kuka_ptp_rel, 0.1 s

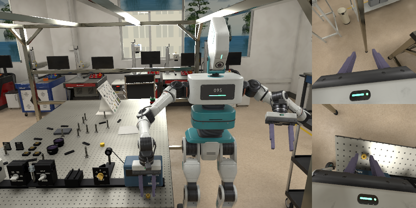R joints 63 40 -57 53 -115 89 7, 578 -405 25, 1 0 -100, 2 -100 0, 44. L joints 46 49 -31 127 -130 91 37, 524 217 233, 65 -17 -74, -25 -97 0, 65. Torso joints 375. Base. Camera 1471 -322 741, -96 -4 -29, -3 100 -2

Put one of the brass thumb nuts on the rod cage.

R: PTP_REL {A1 0.02, A2 -0.09, A3 -0.03, A4 -0.21, A5 -0.02, A6 -0.08, A7 -0.10}
